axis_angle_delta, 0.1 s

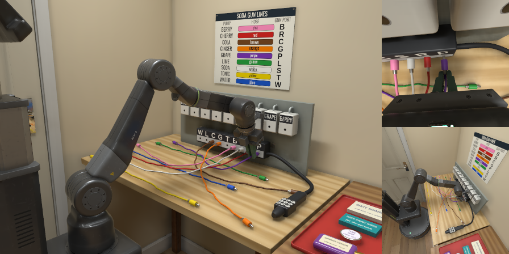R 705 -177 73, 37 0 -93, 1 -100 0, 8. Base. Camera -368 -861 501, 70 68 -24, 70 -72 1

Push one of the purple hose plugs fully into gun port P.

position: 1.1 0.0 0.1; rotation: 0.06 -1.00 0.02 0.6; gripper: 0.0
base: 0.0 0.0 0.0
